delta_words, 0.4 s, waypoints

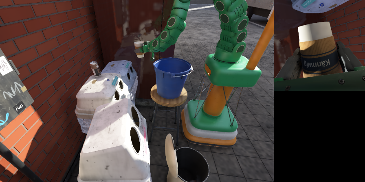R 11 380 1071, -63 37 68, -74 -1 -68, 71. Camera 1305, -2 59 80, 100 3 0

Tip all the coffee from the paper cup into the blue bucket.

R right 87 up 4 near 50 cw 9 close 1
